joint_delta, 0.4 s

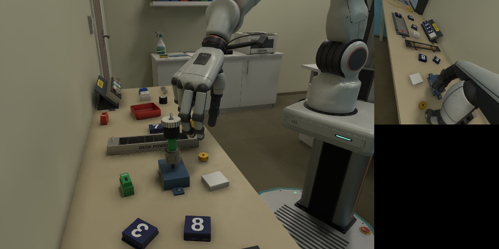R joints 21 6 122 40 35 -87, 580 -89 103, 1 0 -100, 95 32 1, 60, tips 22 26 176, 34 107 178, 9 107 178, -14 58 88, -30 54 81. Torso joints 469. Camera 982 350 366, -57 -72 -40, -78 62 -1

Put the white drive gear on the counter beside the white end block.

R481481385329610651501t500500500i500500500m500501500r500500504l500501503
